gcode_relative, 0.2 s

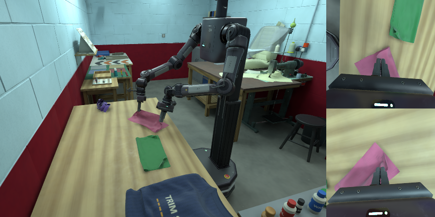R 611 -103 866, 18 11 -98, -11 -99 -13, 2. L 491 103 864, 36 19 -91, 92 5 38, 2. Base. Camera 788 1158 1463, -26 -87 -42, -96 28 0

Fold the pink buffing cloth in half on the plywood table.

T1 G91 G1 X-11.4 Y-6.8 Z-11.1 A-1.7 B1.5 C2.5 S0.0
T2 G91 G1 X-11.9 Y-6.4 Z-12.0 A-0.1 B-1.3 C2.7 S0.0
